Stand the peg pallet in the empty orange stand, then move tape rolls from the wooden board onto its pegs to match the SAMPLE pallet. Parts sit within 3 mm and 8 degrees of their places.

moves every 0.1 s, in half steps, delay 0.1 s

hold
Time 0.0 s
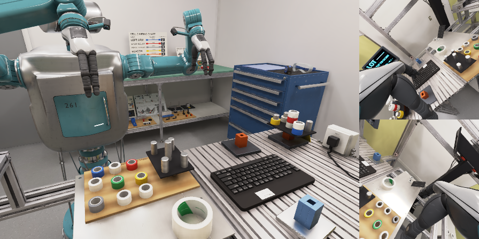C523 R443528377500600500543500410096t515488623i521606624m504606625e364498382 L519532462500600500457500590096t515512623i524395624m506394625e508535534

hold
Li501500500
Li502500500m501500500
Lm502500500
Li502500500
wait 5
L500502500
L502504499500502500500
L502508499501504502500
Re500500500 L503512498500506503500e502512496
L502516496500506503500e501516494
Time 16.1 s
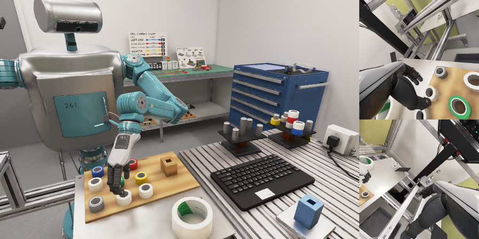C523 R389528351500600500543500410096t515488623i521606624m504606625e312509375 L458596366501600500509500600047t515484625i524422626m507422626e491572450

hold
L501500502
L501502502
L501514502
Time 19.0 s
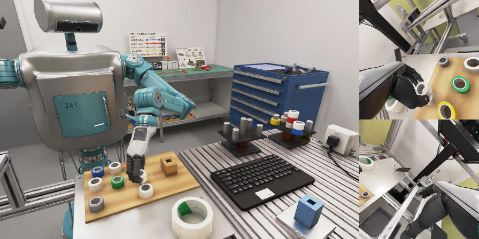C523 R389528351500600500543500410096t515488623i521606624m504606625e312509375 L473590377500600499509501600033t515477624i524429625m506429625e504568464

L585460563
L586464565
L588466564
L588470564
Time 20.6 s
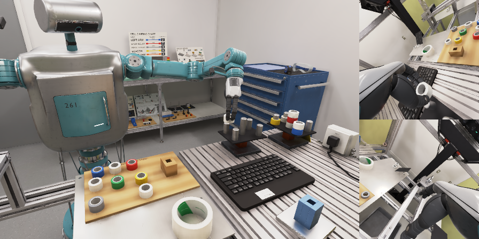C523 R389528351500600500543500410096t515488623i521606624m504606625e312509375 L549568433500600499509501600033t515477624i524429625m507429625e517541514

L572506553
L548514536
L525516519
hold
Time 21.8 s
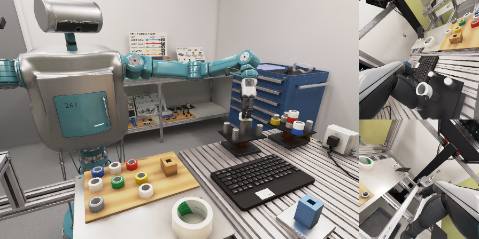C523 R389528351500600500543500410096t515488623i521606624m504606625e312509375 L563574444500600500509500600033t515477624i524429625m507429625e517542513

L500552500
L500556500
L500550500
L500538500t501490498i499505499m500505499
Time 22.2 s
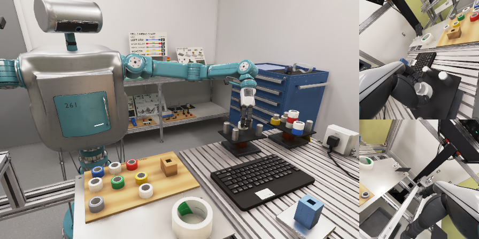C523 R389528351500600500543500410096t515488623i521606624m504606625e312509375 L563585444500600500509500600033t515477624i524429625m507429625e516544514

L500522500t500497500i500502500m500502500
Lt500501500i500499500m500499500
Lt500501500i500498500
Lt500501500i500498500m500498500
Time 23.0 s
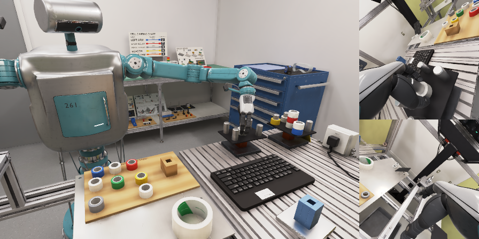C523 R389528351500600500543500410096t515488623i521606624m504606625e312509375 L563589444500600500509500600043t515482624i524424625m507424625e516545514

hold
Le501490502
Le504478502
Le502478503
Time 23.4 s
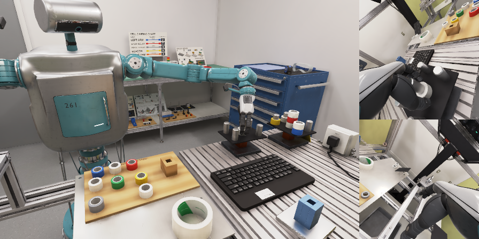C523 R389528351500600500543500410096t515488623i521606624m504606625e312509375 L563589444500600500509500600047t515484624i524422625m507422625e516543515

Le501482504
Le503486500
Le501486502
hold
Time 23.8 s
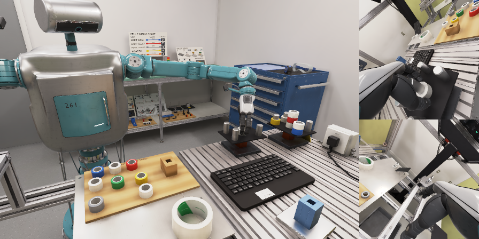C523 R389528351500600500543500410096t515488623i521606624m504606625e312509375 L563589444500600500509500600047t515484624i524422625m507422625e516540515

hold
hold
L502484499
L499462498
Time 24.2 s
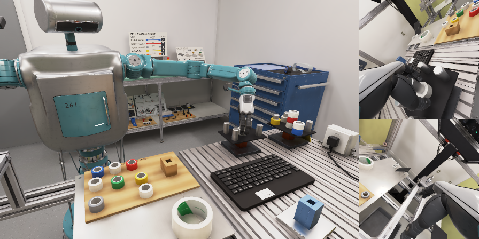C523 R389528351500600500543500410096t515488623i521606624m504606625e312509375 L563589444500600500509500600047t515484624i524422625m507422625e516539515

L490434497
L479418493
L450428481
L418450470500502500500
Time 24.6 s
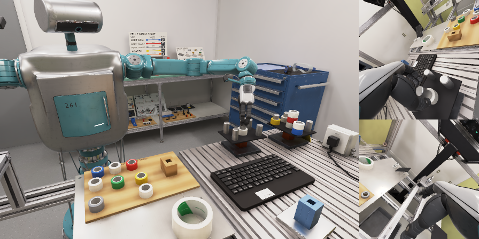C523 R389528351500600500543500410096t515488623i521606624m504606625e312509375 L560574442500600500509500600047t515484624i524422625m507422625e516535517

L400470466500506500500
L395484463500506503500
L394494461500508503500
L394500461498510501500
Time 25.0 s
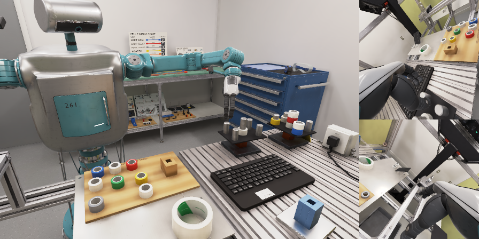C523 R389528351500600500543500410096t515488623i521606624m504606625e312509375 L541568436501600500512500599047t515484624i524422625m507422625e514530522

L395504463498510501500
L395506463500512503500
L395508463500512503500
L396510461500512500500
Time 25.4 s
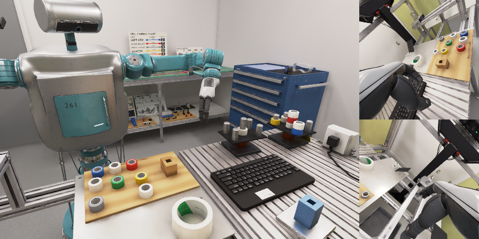C523 R389528351500600500543500410096t515488623i521606624m504606625e312509375 L516569427500600500520500598047t515484624i524422625m507422625e515534519

L396512461500514500500e513540452
L396514461498514501500
L396516461498514501500
L395520463500514500500
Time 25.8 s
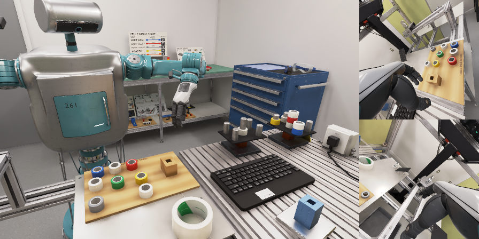C523 R389528351500600500543500410096t515488623i521606624m504606625e312509375 L493572419500600500530500596047t515484624i524422625m507422625e518543507

L395520463500514500500
L398522463498514501500
L398524463500514503500
L398526463501512502500
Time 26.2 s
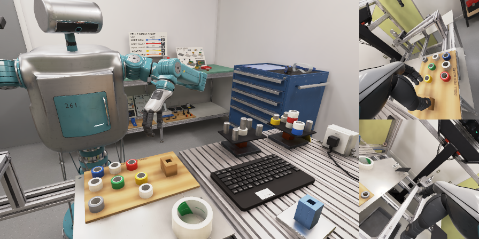C523 R389528351500600500543500410096t515488623i521606624m504606625e312509375 L471577411500600500539500592047t515484624i524422625m507422625e516554487

L398528463500510500500
L399530465500510500500
L402534465498510501500
L403538464498508501500
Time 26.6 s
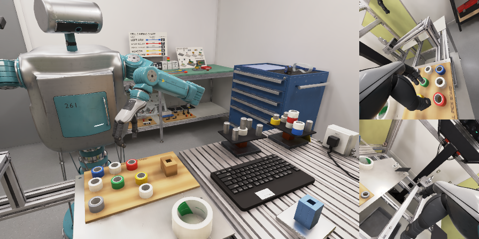C523 R389528351500600500543500410096t515488623i521606624m504606625e312509375 L449583403500600501547499588047t515484624i524422625m507422625e508563468

L409544467500506500500
L417548471
L444546480498502501500
L473538491
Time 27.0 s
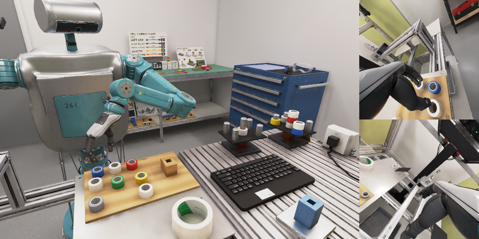C523 R389528351500600500543500410096t515488623i521606624m504606625e312509375 L432591397500600501550499587047t515484624i524422625m507422625e499569457

L490520497
L497506500
hold
hold
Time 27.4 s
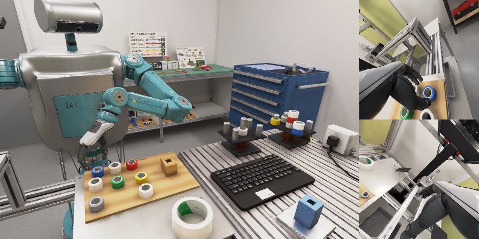C523 R389528351500600500543500410096t515488623i521606624m504606625e312509375 L428596395500600500550500587047t515484624i524422625m507422625e496572456

L500512500
L500526500
L500538500
L500544500t500496500i500503500m500503500
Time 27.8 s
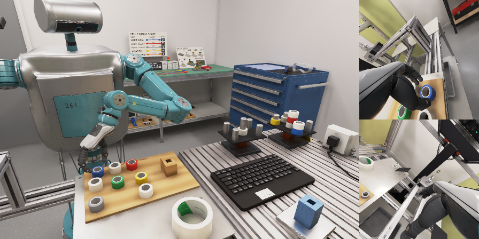C523 R389528351500600500543500410096t515488623i521606624m504606625e312509375 L428601395500600500550500586047t515484624i524422625m507422625e496574458

L500534500t500493500i500505500m500505500
L500518500i500505500m500505500
L500506500t500495500i500505500m500505500
Lt500499500i500505500m500505500
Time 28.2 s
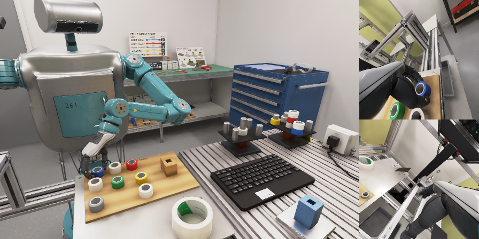C523 R389528351500600500543500410096t515488623i521606624m504606625e312509375 L428606395500600500550500587036t515479624i524427625m507427625e495576460

Lt500501500i500505500m499500500
Lt501496499i500501499m500501499
L500498500t501490498i499502499m500503498
L500484500t501486497i499503499m500505498
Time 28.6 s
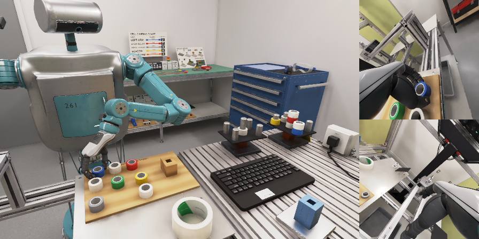C523 R389528351500600500543500410096t515488623i521606624m504606625e312509375 L428606395500600500550500587035t515479624i524429625m507428625e495576460

L503466500t501491498m500504499
L518442504
L539424510m500505499e533452500
L563426519500498500500t500491499
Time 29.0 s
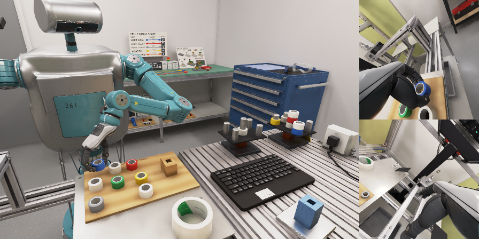C523 R389528351500600500543500410096t515488623i521606624m504606625e312509375 L431597396500600500550500587034t515477624i524429625m507428625e497573458

L584440526
L593454529500496500500t500489498i499505499m500506499
L597460531502492499500t501488498i499506499
L600466531502490499500
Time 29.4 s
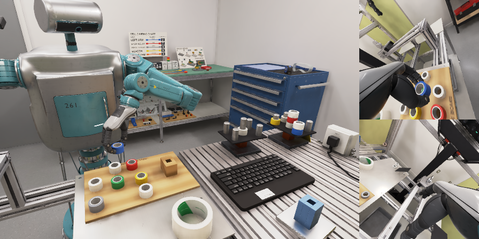C523 R389528351500600500543500410096t515488623i521606624m504606625e312509375 L451583402500600500547500588034t515477624i524429625m507428625e510561472

L602470530500490500500
L603474531500490500500
L603476531502488499500
L605478530502486499500
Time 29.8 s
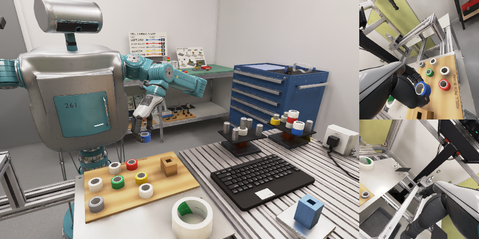C523 R389528351500600500543500410096t515488623i521606624m504606625e312509375 L473577409500600500540500592034t515477624i524429625m507428625e517553490

L605480530500486500500
L606482532500486500500
L604484533502486499500
L604486533502486499500
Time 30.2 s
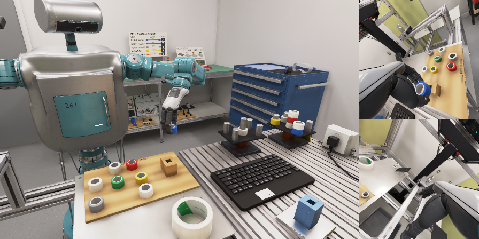C523 R389528351500600500543500410096t515488623i521606624m504606625e312509375 L496573416500600500530500595034t515477624i524429625m507428625e518544506

L606486532500484500500
L606488532500484500500
L606490532502486499500
L605492530502486499500
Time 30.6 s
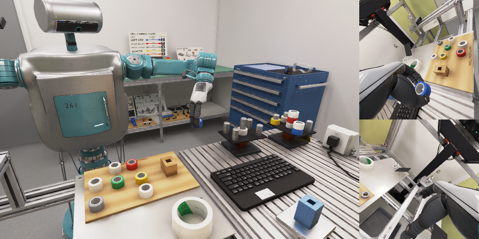C523 R389528351500600500543500410096t515488623i521606624m504606625e312509375 L516571422500600500520500598034t515477624i524429625m507428625e517538514

L605492530500486500500
L604494533500486500500
L605496534502488499500
L606498532500488497500
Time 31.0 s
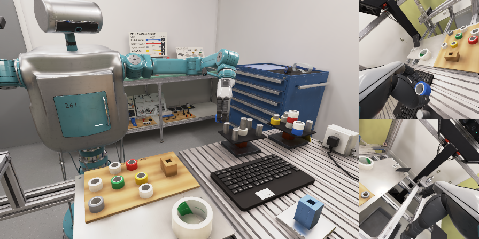C523 R389528351500600500543500410096t515488623i521606624m504606625e312509375 L542569430499600500510500600034t515477624i524429625m507428625e516537515

L607500530500488497500e506512472
L606504532502490499500
L605508530502492499500
L598518528
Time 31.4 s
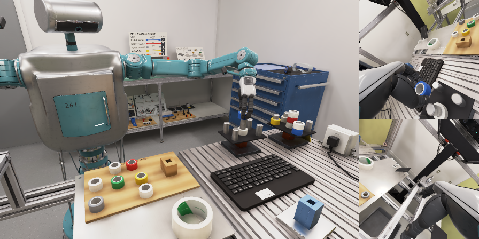C523 R389528351500600500543500410096t515488623i521606624m504606625e312509375 L565570437499600500502500600034t515477624i524429625m507428625e518540506

L590524524500496497500
L562528518
L535530509t500488498i500506499m499507498
L515520503
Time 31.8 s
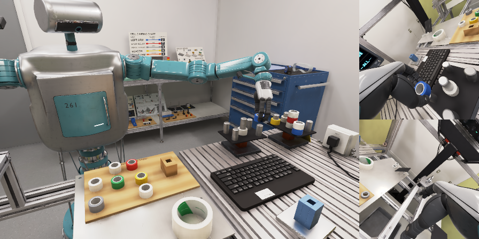C523 R389528351500600500543500410096t515488623i521606624m504606625e312509375 L579576441500600499501501600034t515477624i524429625m506428625e519540494

L504506499502500499500
hold
hold
L500506500
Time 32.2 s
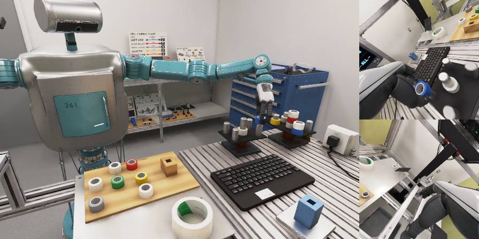C523 R389528351500600500543500410096t515488623i521606624m504606625e312509375 L579576441500600500501500600033t515477625i524429625m506429625e519540493

L500512500
L500518500
L500524500
L500536500
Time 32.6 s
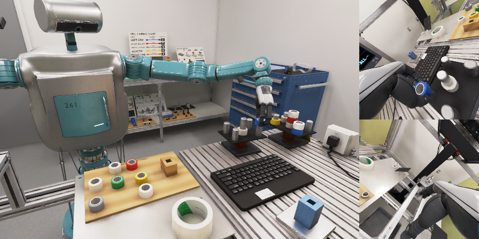C523 R389528351500600500543500410096t515488623i521606624m504606625e312509375 L579579441500600500501500600033t515477625i524429625m506429625e519541493

L500546500
L502546499
L500538500t500491498i499504499m500505498
L500522500t500497500i500501500m500502500
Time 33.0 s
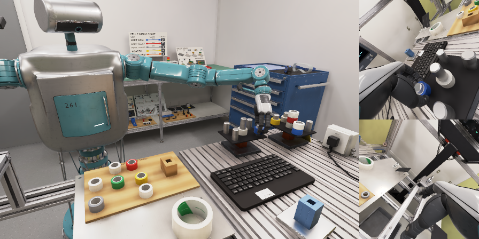C523 R389528351500600500543500410096t515488623i521606624m504606625e312509375 L579589441500600500500500600033t515477625i524429625m506429625e518545493

L500508500t500501500i500499500m500499500
Lt500501500m500498500
Lt500502500i500498500m500498500
Lt500502500i500497500m500497500
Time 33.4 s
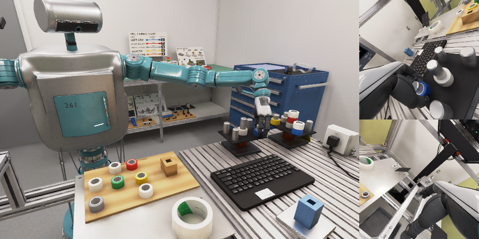C523 R389528351500600500543500410096t515488623i521606624m504606625e312509375 L579590441500600500500500600037t515480625i524428625m506427625e518546493

Lt500506500i500494500m500495500
Lt500505500
Lt500503500
L500498500
